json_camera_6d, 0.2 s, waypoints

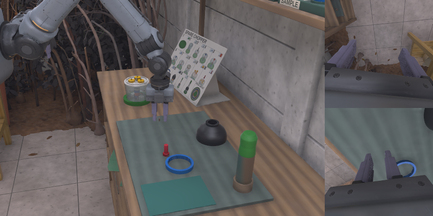R -8 33 1254, 0 89 45, 100 4 -8, 28. L -667 -285 1859, 0 89 45, -100 -1 3, 94. Base. Camera 716, 0 -89 -45
{"right": {"position": [-0.008, 0.033, 1.254], "rotation": [0.091, -0.448, 0.890, 0.996, 0.042, -0.081], "gripper": 0.028}, "left": {"position": [-0.667, -0.285, 1.859], "rotation": [-0.028, 0.446, -0.894, -1.000, -0.012, 0.026], "gripper": 0.094}, "base": [0.000, 0.000, 0.000]}

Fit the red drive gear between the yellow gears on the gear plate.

{"right": {"position": [0.004, 0.059, 1.211], "rotation": [0.092, -0.444, 0.891, 0.996, 0.040, -0.083], "gripper": 0.028}, "left": {"position": [-0.667, -0.285, 1.859], "rotation": [-0.028, 0.447, -0.894, -1.000, -0.013, 0.025], "gripper": 0.094}, "base": [0.000, 0.000, 0.000]}
